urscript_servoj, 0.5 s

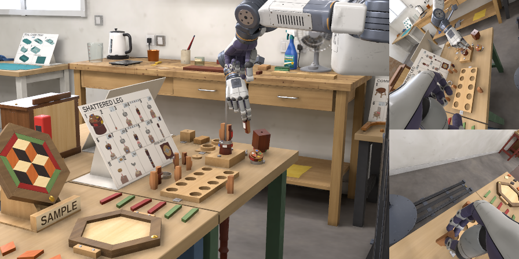R joints 87 35 -114 103 113 -46 -41, 414 -64 190, -18 -13 -97, -13 99 -11, 8, tips 16 34 124, 24 59 125, 7 57 126, -11 43 56, -22 42 51. L joints 50 90 -46 117 -61 67 131, 401 332 368, 0 0 -100, -31 95 0, 23, tips 16 -21 107, 17 -73 108, 6 -44 74, -10 -40 66, -21 -39 59. Torso joints 819. Base. Camera 331 1825 587, 14 -96 -23, -99 -14 0
servoj([1.5261, 0.6105, -1.9860, 1.7922, 1.9731, -0.8067, -0.7214]) # right
rq_move(233) # right
set_thumb([0.016, 0.034, 0.124]) # right
set_index([0.024, 0.059, 0.125]) # right
set_middle([0.007, 0.057, 0.126]) # right
set_ring([-0.011, 0.043, 0.056]) # right
set_little([-0.022, 0.042, 0.051]) # right
servoj([0.8677, 1.5752, -0.8045, 2.0495, -1.0625, 1.1742, 2.2800]) # left
rq_move(195) # left
set_thumb([0.016, -0.021, 0.107]) # left
set_index([0.017, -0.073, 0.108]) # left
set_middle([0.006, -0.044, 0.074]) # left
set_ring([-0.010, -0.040, 0.066]) # left
set_little([-0.021, -0.039, 0.059]) # left
set_torso([0.819])
set_base([0.000, 0.000, 0.0000])

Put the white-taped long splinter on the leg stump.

servoj([1.4567, 0.4897, -1.9258, 1.5042, 2.0819, -1.1691, -1.3323]) # right
rq_move(255) # right
set_thumb([0.016, 0.042, 0.122]) # right
set_index([0.023, 0.054, 0.123]) # right
set_middle([0.006, 0.053, 0.124]) # right
servoj([0.8708, 1.5752, -0.8014, 2.0498, -1.0606, 1.1785, 2.2831]) # left
set_thumb([0.017, -0.020, 0.106]) # left
set_middle([0.007, -0.044, 0.074]) # left
set_torso([0.818])
set_base([0.000, 0.000, 0.0002])
